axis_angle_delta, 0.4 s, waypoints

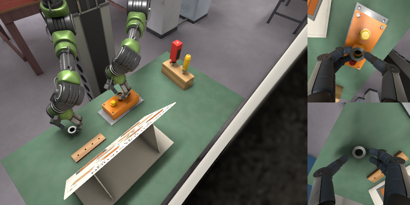R 269 -403 897, 0 1 -100, 72 70 1, 50, tips 0 -34 145, 12 33 147, -12 33 147. L 315 -152 953, 5 2 -100, -95 -31 -5, 27, tips 0 21 144, 12 -23 146, -12 -23 146. Base. Camera 777 -469 1604, -38 48 -79, 73 68 6

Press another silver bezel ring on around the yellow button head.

right position: -0.1 0.0 -2.6; rotation: -0.48 0.87 0.04 0.5; gripper: 4.9; thumb: 0.0 0.0 0.0; index: 0.0 0.0 0.0; middle: 0.0 0.0 0.0
left position: 0.0 0.0 -2.1; rotation: -0.10 -0.16 -0.98 0.5; gripper: 1.3; thumb: 0.0 -3.1 -1.7; index: 0.0 3.1 -1.4; middle: 0.0 2.9 -1.2
base: 0.1 0.0 0.0
